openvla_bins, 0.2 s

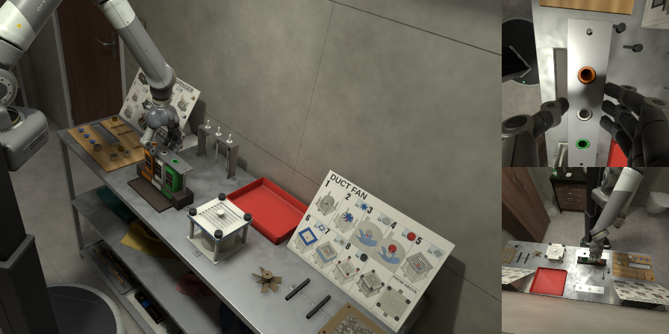R -321 -67 1425, -12 81 57, 70 -34 62, 51, tips 0 -38 176, 30 36 178, 0 36 178, -30 36 178. Base. Camera 978, 13 -81 -57

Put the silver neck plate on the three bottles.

128 131 130 128 128 128 59 128 128 128 128 128 128 128 128 128 128 128 128 128 128 128
